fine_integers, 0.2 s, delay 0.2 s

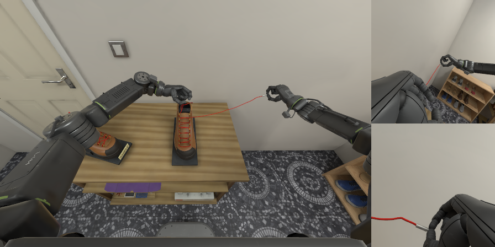R 688 -410 281, 66 33 -67, 64 22 74, 0, tips 14 31 91, 16 43 92, 6 37 56, -8 35 50, -18 34 45. L 571 -11 332, -62 -66 -43, -72 69 0, 6, tips 14 -26 90, 15 -53 91, 5 -37 62, -9 -34 55, -18 -33 49. Base. Head 0 50. Camera 132 -2 718, 64 0 -77, 0 -100 0
68837,-40995,28138,14417,21153,9851,0,1443,3114,9102,1626,4269,9242,562,3670,5636,-808,3509,5003,-1764,3431,4545,57094,-1146,33162,8060,-18828,5130,618,1443,-2621,9029,1471,-5321,9142,550,-3678,6196,-862,-3426,5502,-1828,-3346,4929,0,0,0,9,8736

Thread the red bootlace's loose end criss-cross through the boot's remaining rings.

67934,-32409,29074,14379,22558,7609,0,1457,3491,8923,1681,3899,9024,562,3662,5579,-814,3509,5001,-1773,3430,4506,57074,-1122,33160,8061,-18826,5129,616,1454,-2578,9040,1459,-5319,9141,546,-3691,6152,-868,-3425,5444,-1785,-3351,4910,-5,-6,-3,-8,8730
